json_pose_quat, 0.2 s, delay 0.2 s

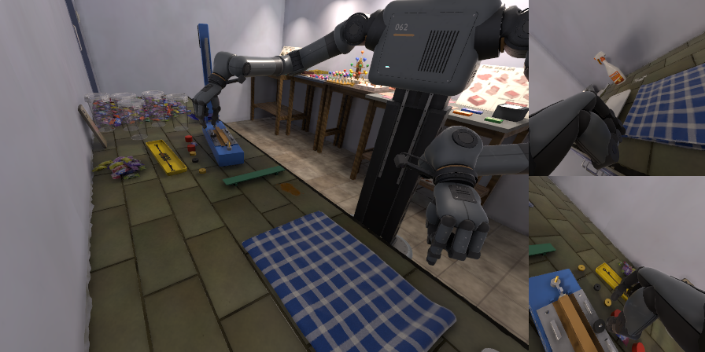R 551 -504 116, 1 1 -100, 100 0 1, 15, tips 15 24 123, 25 68 125, 6 44 72, -13 40 63. L 599 253 72, 31 15 -94, -85 -40 -34, 0, tips 24 -44 81, 24 -47 124, 6 -44 75, -13 -41 67. Base. Camera 1031 228 395, -64 -59 -50, -69 72 4
{"right": {"position": [0.551, -0.504, 0.116], "rotation": [0.001, 0.708, 0.706, 0.008], "gripper": 0.015, "thumb": [0.015, 0.024, 0.123], "index": [0.025, 0.068, 0.125], "middle": [0.006, 0.044, 0.072], "ring": [-0.013, 0.040, 0.063]}, "left": {"position": [0.599, 0.253, 0.072], "rotation": [0.148, -0.831, 0.529, -0.090], "gripper": 0.000, "thumb": [0.024, -0.044, 0.081], "index": [0.024, -0.047, 0.124], "middle": [0.006, -0.044, 0.075], "ring": [-0.013, -0.041, 0.067]}, "base": [0.000, 0.000, 0.000]}

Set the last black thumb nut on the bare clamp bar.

{"right": {"position": [0.614, -0.481, 0.060], "rotation": [-0.002, 0.638, 0.770, 0.007], "gripper": 0.018, "thumb": [0.016, 0.022, 0.123], "index": [0.025, 0.070, 0.125], "middle": [0.006, 0.044, 0.075], "ring": [-0.013, 0.040, 0.067]}, "left": {"position": [0.599, 0.253, 0.071], "index": [0.023, -0.047, 0.124]}}
